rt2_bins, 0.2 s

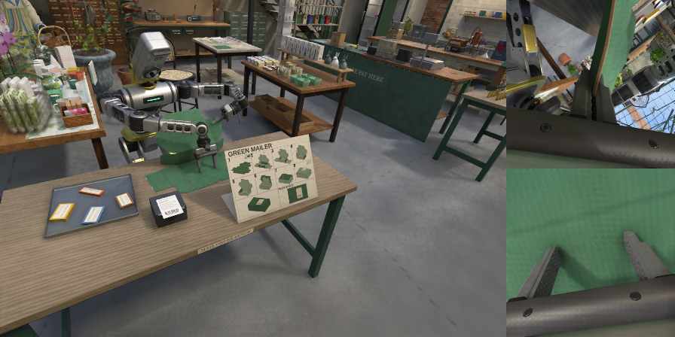R 562 53 17, 26 -3 -97, -10 -99 0, 75. L 378 217 158, -17 -87 -47, 49 -49 72, 2. Base. Camera 1536 -561 806, -59 57 -56, 66 75 7

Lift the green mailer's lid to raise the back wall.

0 120 125 128 129 128 126 81 120 126 128 127 127 126 255 136 128 130
